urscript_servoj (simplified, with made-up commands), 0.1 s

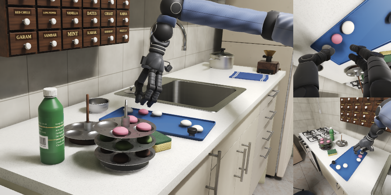R joints -21 92 30 111 -79 13 -8, 609 -609 981, 23 26 -94, -54 84 10, 43, tips 0 -33 177, 15 32 179, -15 32 178. Torso joints 640. Camera 501 608 1307, 7 -96 -25, -100 -9 4
servoj([-0.3683, 1.6013, 0.5164, 1.9356, -1.3821, 0.2252, -0.1338])
rq_move(184)
set_thumb([0.000, -0.033, 0.177])
set_index([0.015, 0.032, 0.179])
set_middle([-0.015, 0.032, 0.178])
set_torso([0.640])

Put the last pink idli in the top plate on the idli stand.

servoj([-0.3645, 1.5758, 0.5094, 1.9065, -1.3930, 0.2042, -0.1540])
rq_move(183)
set_thumb([0.000, -0.034, 0.177])
